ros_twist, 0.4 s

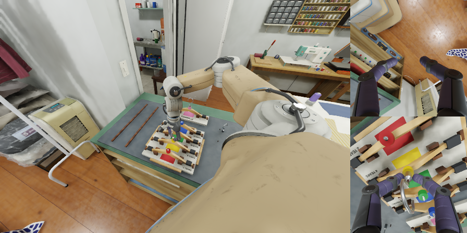R 341 -354 118, 0 0 -100, 98 -19 0, 14, tips 0 -16 145, 0 15 146. L 375 249 228, -1 0 -100, 39 92 0, 41, tips 0 29 146, 0 -29 146. Base. Head -48 43. Camera 72 -63 648, 49 -55 -68, -75 -67 0

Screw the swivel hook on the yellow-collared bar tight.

right_twist: {linear: {x: 0.001, y: 0.001, z: 0.004}, angular: {x: 0.00, y: 0.00, z: 0.22}}
right_gripper: {position: 0.020}
right_thumb: {thumb_x: 0.000, thumb_y: -0.005, thumb_z: 0.003}
right_index: {index_x: 0.000, index_y: 0.003, index_z: 0.000}
left_twist: {linear: {x: 0.000, y: 0.000, z: 0.000}, angular: {x: 0.00, y: 0.00, z: 0.00}}
left_gripper: {position: 0.041}
left_thumb: {thumb_x: 0.000, thumb_y: 0.000, thumb_z: 0.000}
left_index: {index_x: 0.000, index_y: 0.000, index_z: 0.000}
cmd_vel: {linear: {x: 0.000, y: 0.000}, angular: {z: 0.000}}
head: {pan: 0.00, tilt: 0.00}
